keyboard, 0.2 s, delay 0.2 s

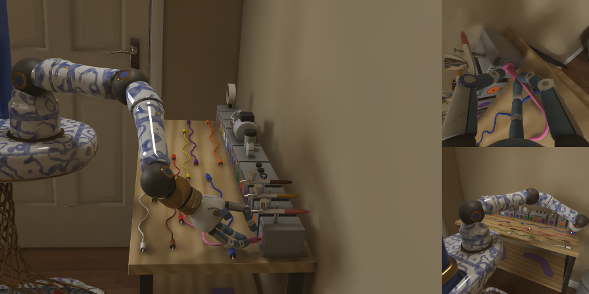R 92 617 1066, 79 59 17, -58 81 -11, 19, tips 0 -28 146, 11 8 149, -7 9 147. Base. Camera 660, 2 35 94, 100 -6 0

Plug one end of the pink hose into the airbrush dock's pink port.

> d1 x6 thumb 0 16 -2
